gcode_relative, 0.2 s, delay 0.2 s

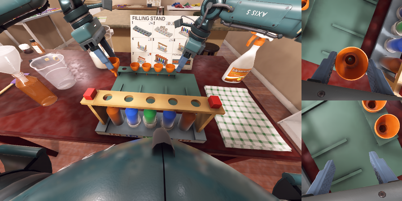R 542 -91 148, 7 27 -96, 97 -24 1, 63. L 445 182 206, 6 -35 -94, -99 -15 0, 55. Base. Head 5 50. Camera 106 7 396, 64 6 -76, 9 -100 0

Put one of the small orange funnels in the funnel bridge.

T1 G91 G1 X34.4 Y9.3 Z-12.7 A1.2 B-0.4 C-1.9 S63.5
T2 G91 G1 X-46.5 Y-7.7 Z13.5 A-0.1 B0.0 C-2.4 S51.9
